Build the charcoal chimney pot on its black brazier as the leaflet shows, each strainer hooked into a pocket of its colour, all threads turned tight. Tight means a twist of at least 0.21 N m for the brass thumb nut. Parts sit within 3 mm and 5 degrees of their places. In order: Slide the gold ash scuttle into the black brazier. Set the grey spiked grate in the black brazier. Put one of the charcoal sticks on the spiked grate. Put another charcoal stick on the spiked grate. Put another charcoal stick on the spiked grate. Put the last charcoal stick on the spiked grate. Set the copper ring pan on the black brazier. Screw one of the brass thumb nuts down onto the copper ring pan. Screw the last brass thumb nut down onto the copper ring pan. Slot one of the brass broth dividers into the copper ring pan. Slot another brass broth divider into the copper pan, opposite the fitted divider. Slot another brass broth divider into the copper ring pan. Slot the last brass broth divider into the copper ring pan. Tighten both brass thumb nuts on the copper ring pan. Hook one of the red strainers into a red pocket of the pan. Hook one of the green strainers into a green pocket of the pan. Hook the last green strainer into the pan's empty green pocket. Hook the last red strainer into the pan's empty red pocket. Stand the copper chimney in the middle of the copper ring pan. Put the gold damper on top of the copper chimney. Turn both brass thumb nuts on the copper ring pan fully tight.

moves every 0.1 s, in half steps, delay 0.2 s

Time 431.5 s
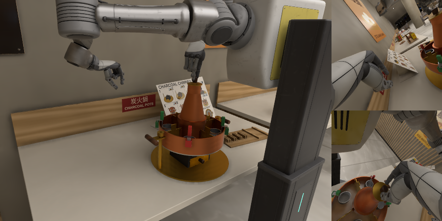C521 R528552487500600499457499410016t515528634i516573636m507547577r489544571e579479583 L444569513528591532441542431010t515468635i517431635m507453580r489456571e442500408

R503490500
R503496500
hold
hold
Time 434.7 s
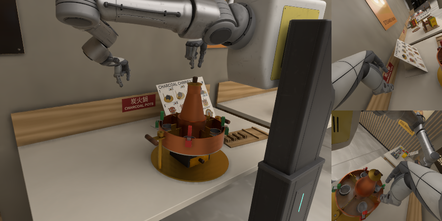C521 R531543508500600498433498426024t514523634i516579636m507547580r489544571e599440575 L450566519515594531462534414024t514477634i517421635m507453580r489456571e444492405

R503500528503512500500 L509498507498486503500
R507500531500512500500 L511496511499488502500
R509498537500514500500 L520494513497486500500e497528498
R511498554500520500500 L528498519494480501500e495558494
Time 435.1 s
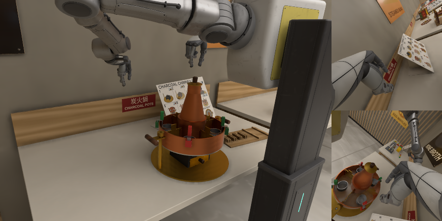C521 R532543518500600499423499436024t514523634i516579636m507547580r489544571e606441579 L452566522508595529475530408024t514477634i517421635m507453580r489456571e444486407

R513500568502528501500 L530498523494472501500e494574495
R514500579500532500500 L528498527493466502500
R515500588500536500500 L527496531493464502500
R516502594501536498500 L530498533493462502500
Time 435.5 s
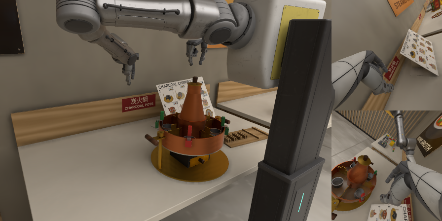C521 R534543531499600499413499450024t514523634i516579636m507547580r489544571e616443583 L457566527504597526490526404024t514477634i517421635m507453580r489456571e443495406

R516504594501538498500 L530498533492460501500
R514508592503538500500e548518510 L531500532491462498500
R516514591503536500500 L531502532491462498500
R514522589502536501500 L531504532490462500500
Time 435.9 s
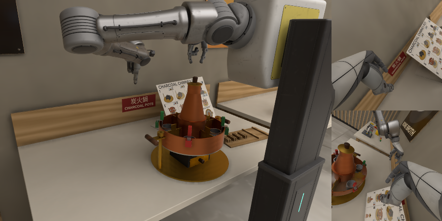C521 R536544550500600499403499475024t514523634i516579636m507547580r489544571e629446586 L462566533497598520517520403024t514477634i517421635m507453580r489456571e441509413

R514528587500538500500 L531506532490462500500
R514534587500538500500 L531510532490464497500
R514542582501536498500 L528514529491464495500
R512552575503538500500 L526518528491462495500e512538588
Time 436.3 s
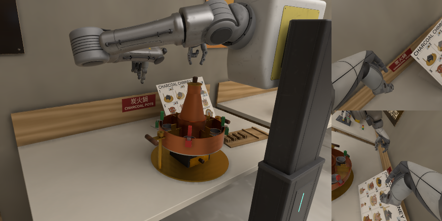C521 R539549570500600499400500502024t514523634i516579636m507547580r489544571e638453589 L468567540495599512543513411024t514477634i517421635m507453580r489456571e441521429

R510558569502538501500 L523522526491462495500e516534586
R510566561502538501500 L521526522491464495500
R509574553502536501500e491570521 L518530516491466495500
R506578541502536501500e482574519 L511526511494470495500
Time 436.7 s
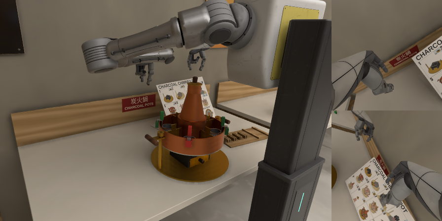C521 R541561586500600499404500530024t514523634i516579636m507547580r489544571e642466594 L473572545497600505567506426024t514477634i517421635m507453580r489456571e443529446

R505580526500534500500e481580518 L506520505495478496500
R503570515501530498500 L503512500498488499500
R502552507503522500500 L501502498500496500500
R500528500502512501500
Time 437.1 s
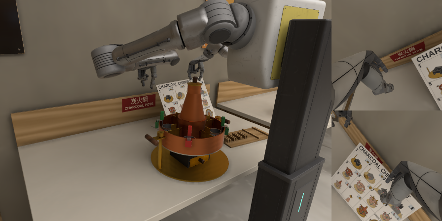C521 R542577595500600499415501553024t514523634i516579636m507547580r489544571e640481598 L475577548500600500580500440024t514477634i517421635m507453580r489456571e447536456

R500510497
hold
hold
L501500498
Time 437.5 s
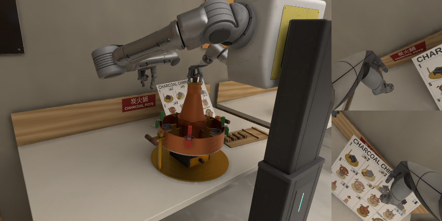C521 R542583596500600499420500559024t514523634i516579636m507547580r489544571e639488599 L475577548500600500580500440024t514477634i517421635m507453580r489456571e448536457

hold
hold
R500498497 L500500497
R498498496
hold
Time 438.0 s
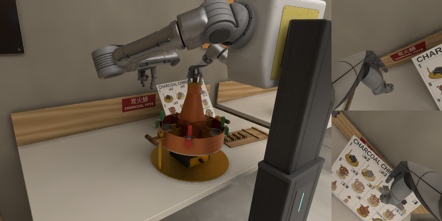C521 R542583596500600499419500559024t514523634i516579636m507547580r489544571e639488599 L475578548500600500580500440024t514477634i517421635m507453580r489456571e448536457

hold
hold
B497501500
B490504500
B480508500
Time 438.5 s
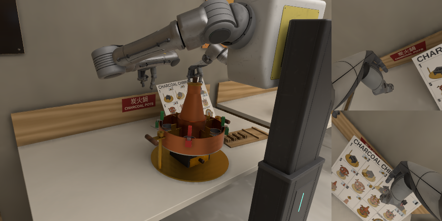C521 R542583595500600499419500559024t514523634i516579636m507547580r489544571e638489599 L475578548500600500580500440024t514477634i517421635m507453580r489456571e448536457

B470513500
B461517500
B453520500
B446522500
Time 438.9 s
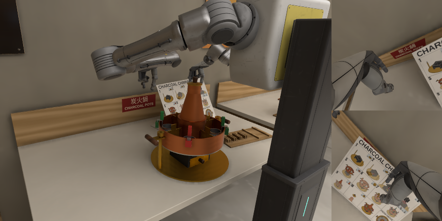C521 R543584588500600499419500559024t514523634i516579636m507547580r489544571e640488591 L476578541500600500580500440024t514477634i517421635m507453580r489456571e449536449

B441524500
B439525501
B437526501
B436526500
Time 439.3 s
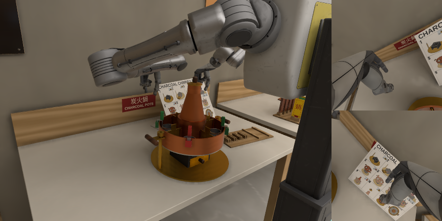C521 R548583564500600499419500559024t514523634i516579636m507547580r489544571e645488568 L481578516500600500580500440024t514477634i517421635m507453580r489456571e454536425

B438526500
B442525500
B447522500
B453519500
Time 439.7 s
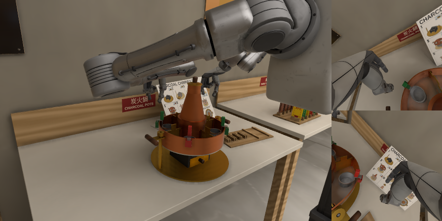C521 R554583539500600499419500559024t514523634i516579636m507547580r489544571e651489539 L487578491500600500580500440024t514477634i517421635m507453580r489456571e460536397

B461516501
B470513500
B480508500
B490504500
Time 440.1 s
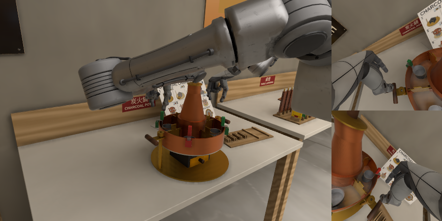C521 R558583516500600500419500559024t514523634i516579636m507547580r489544571e655489518 L491578468500600500580500441024t514477634i517421635m507453580r489456571e465536375

hold
hold
hold
hold
